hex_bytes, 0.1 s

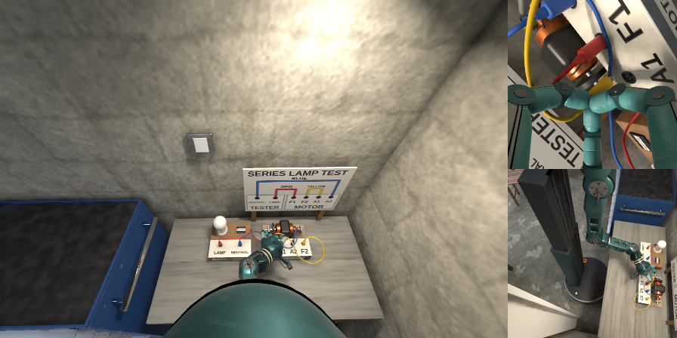R 88 860 361, 18 69 70, -92 37 -14, 2, tips 0 -11 137, 5 3 134, -9 5 137. Base. Camera 955, 0 74 67, 100 0 0

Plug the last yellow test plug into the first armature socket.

8108297D6800800800FFF800800800800800800800800800800800800
